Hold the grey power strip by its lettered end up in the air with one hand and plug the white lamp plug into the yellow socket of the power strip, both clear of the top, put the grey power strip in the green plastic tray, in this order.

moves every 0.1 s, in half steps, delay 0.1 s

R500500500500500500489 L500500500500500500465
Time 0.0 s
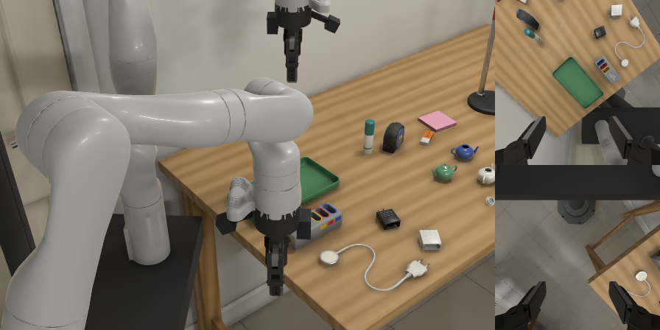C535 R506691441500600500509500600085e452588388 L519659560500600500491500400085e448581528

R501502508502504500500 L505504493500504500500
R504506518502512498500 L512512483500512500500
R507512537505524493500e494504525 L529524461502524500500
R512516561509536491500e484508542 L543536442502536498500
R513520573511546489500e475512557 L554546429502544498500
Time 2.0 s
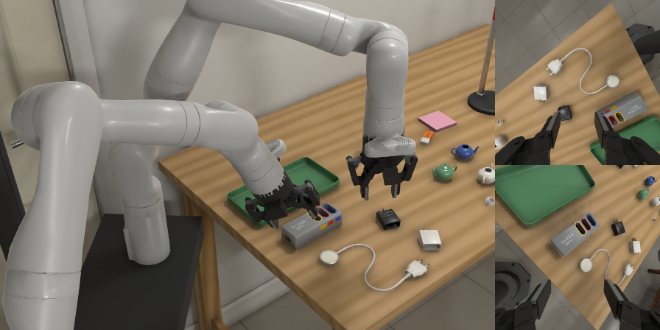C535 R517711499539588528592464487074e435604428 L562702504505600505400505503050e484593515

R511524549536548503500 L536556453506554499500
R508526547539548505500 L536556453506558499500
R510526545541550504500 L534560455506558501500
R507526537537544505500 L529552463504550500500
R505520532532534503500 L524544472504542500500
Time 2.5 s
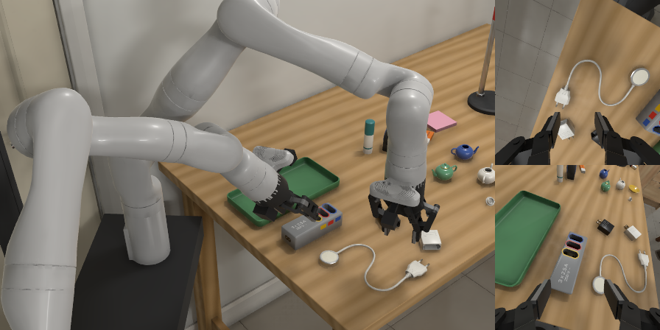C535 R520718512550578537575482436074e427614440 L571718491507599507416502553050e498603510

R506518526528530501500 L520538476504538500500
R506518520522522502500 L514536481502530500500
R501520516518516502500 L511530487502522500500
R505514506 L505518493
R498510504 L502510498
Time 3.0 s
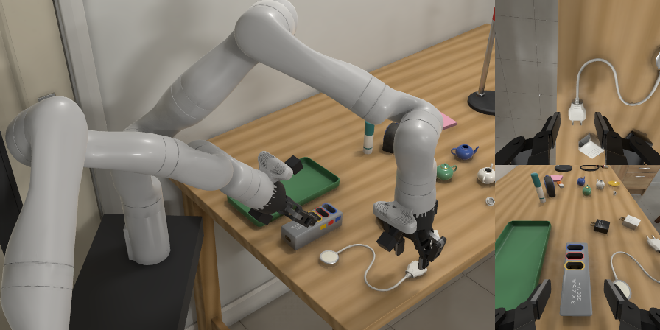C535 R522723518558571541558500419074e423622446 L575727486509599508435500576050e505610507

L500502502500500498500
R502502500500500500500
L500498500
hold
hold
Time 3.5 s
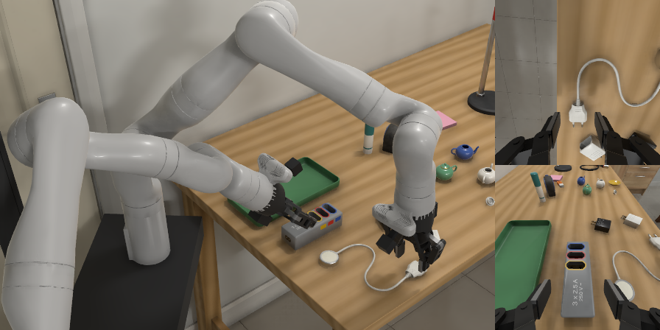C535 R522723518558571541558500419074e423622447 L576728486509599508435500576050e505610507

R502506500 L500506500
R504516502 L500512500
R508534503 L498524502
R509544505 L498530502
R507544505 L498532502
R507534505 L498530500
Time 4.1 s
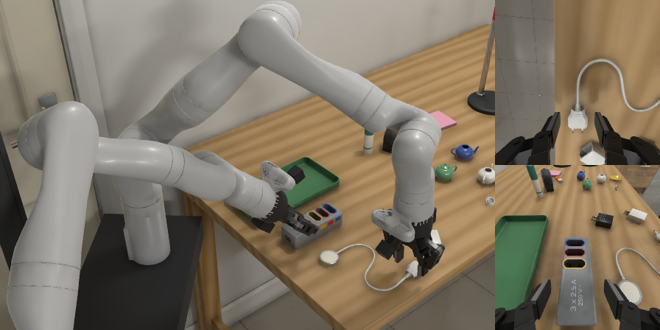C535 R523729519557571541558500419074e426626449 L575732486509599508435500576050e507612506

R504522504 L500522500e511510505
R502512504 L500512500
R502506502 L502502500
hold
hold
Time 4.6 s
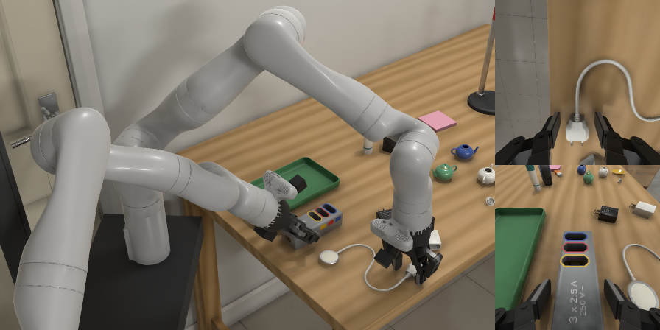C535 R525736520558571541558500419074e429629451 L575738486509599508435500576050e509614507

R500498500500500500460 L500500500500500500460
R500498500500500500460 L500500500500500500460
R500500500500500500460 L500500500500500500460
hold
R500500500 L500500500500500500460
R500500500500500500460 L500500500500500500471
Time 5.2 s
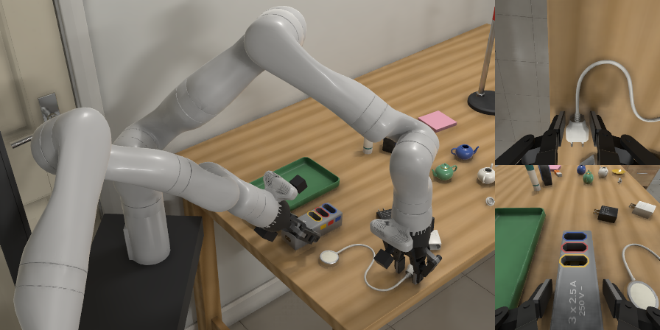C535 R525736520558571541558500419065e430629451 L575738486509599508435500576029e509614506

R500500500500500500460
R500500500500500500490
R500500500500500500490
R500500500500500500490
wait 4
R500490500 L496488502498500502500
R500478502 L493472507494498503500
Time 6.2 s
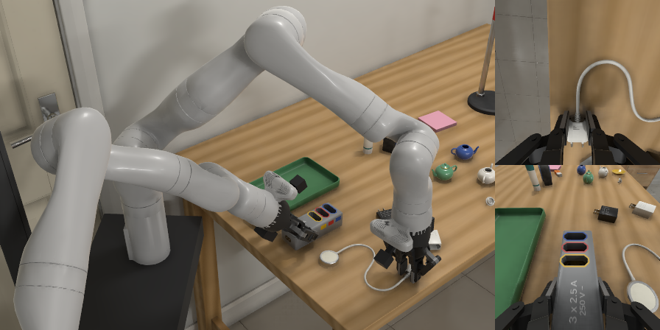C535 R525736520558571541558500419051e430629451 L575738486509599508435500576024e509614506

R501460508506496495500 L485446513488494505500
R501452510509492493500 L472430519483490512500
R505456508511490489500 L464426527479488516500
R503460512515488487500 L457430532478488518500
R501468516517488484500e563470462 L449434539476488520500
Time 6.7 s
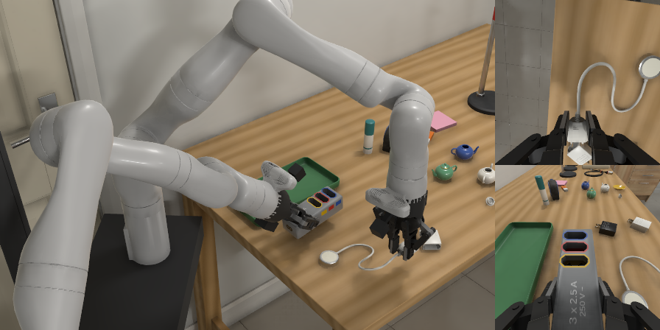C535 R525727521559566546561501421051e433621445 L571725489504600499431503572024e503606518

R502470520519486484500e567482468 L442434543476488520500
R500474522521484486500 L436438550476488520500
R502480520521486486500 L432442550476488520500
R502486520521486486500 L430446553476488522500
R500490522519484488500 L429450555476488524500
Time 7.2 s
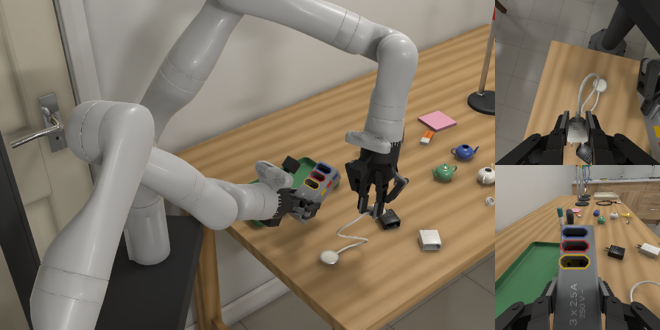C535 R526718526560547565572504430051e450617437 L554706502487596475421505561024e493598535

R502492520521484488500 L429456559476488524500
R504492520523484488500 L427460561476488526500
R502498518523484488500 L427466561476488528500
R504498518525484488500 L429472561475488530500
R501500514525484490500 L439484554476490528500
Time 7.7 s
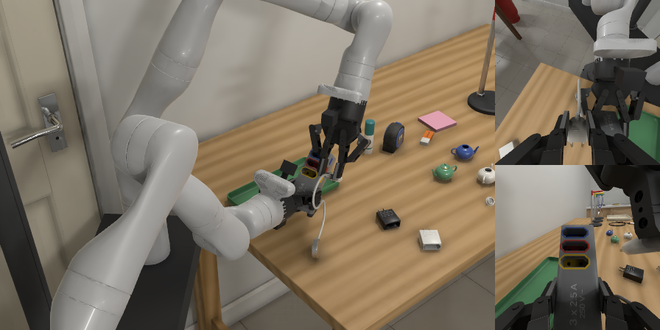C535 R526716532554525580581507442051e465625437 L534694518472584453414499551024e485596549

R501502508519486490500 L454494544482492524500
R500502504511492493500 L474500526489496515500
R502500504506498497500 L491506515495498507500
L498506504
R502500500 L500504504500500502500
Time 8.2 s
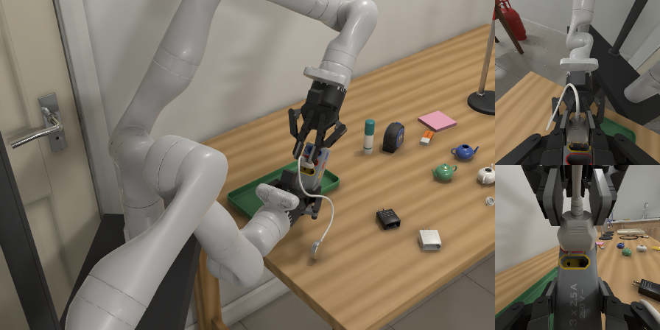C535 R526715535548510587587509452051e473635438 L524692528462571440411492546024e486599559

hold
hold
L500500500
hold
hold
